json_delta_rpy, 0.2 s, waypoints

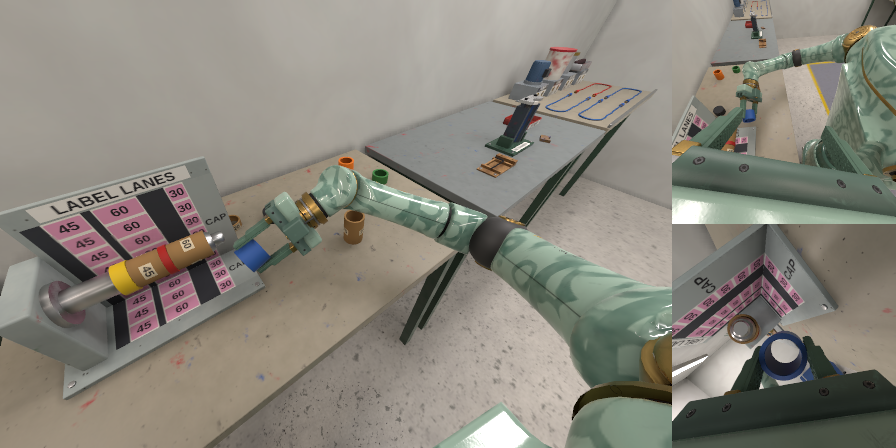R 505 -3 101, -9 91 -41, -40 -41 -82, 52. L 329 170 366, 11 -85 -52, -98 0 -21, 110. Base. Camera 180 -33 449, 67 -29 -68, -40 -92 0

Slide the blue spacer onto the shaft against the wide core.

{"right": {"position": {"x": 19.9, "y": -2.5, "z": 6.2}, "rotation": {"roll": 5.7, "pitch": 6.4, "yaw": -4.2}, "grip": 0.37}, "left": {"position": {"x": -0.1, "y": 0.1, "z": 0.0}}, "base": {"forward": 0.1, "left": 0.2, "turn_left": 0.0}}
